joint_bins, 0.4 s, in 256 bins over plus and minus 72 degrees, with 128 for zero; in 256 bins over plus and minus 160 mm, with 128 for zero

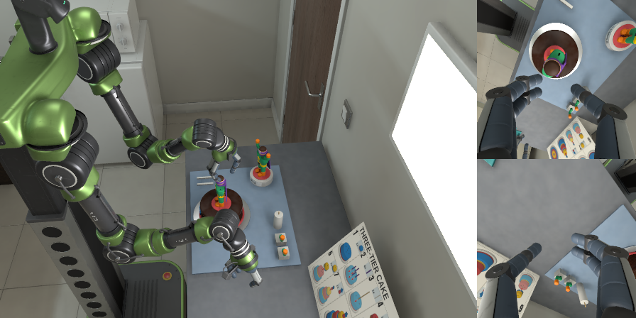R joints 10 3 115 -21 -84 -150, 506 -331 173, 0 1 -100, -72 69 0, 45, tips 0 -32 146, 12 31 146, -12 31 146. L joints -34 14 120 -34 -108 -141, 472 26 272, -2 0 -100, 91 41 -2, 44, tips 0 31 146, 12 -29 147, -12 -30 147. Torso joints 779. Base. Camera 435 -959 1370, 6 69 -72, 100 -9 0

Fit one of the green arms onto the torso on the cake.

128 128 128 128 128 128 92 128 128 128 128 128 128 128 128 128 129 139 94 144 160 120 89 128 128 128 128 128 128 128 128 128 128 128 128 128
